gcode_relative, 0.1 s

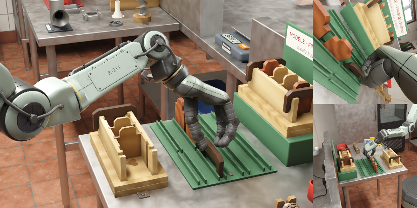R 722 157 66, -2 -43 -90, 100 -3 -1, 20, tips 20 37 149, 27 76 150, 5 77 150, -16 76 146. Base. Camera 237 -780 694, 31 84 -45, 94 -35 0

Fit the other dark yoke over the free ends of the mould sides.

G91 G1 X-0.3 Y-0.2 Z-5.5 A0.0 B0.0 C0.0 S11.0
M100 (thumb) 0.0 1.4 0.0
M100 (index) 0.0 -2.3 0.0
M100 (middle) 0.0 -2.4 0.0
M100 (ring) 0.0 -2.3 0.0
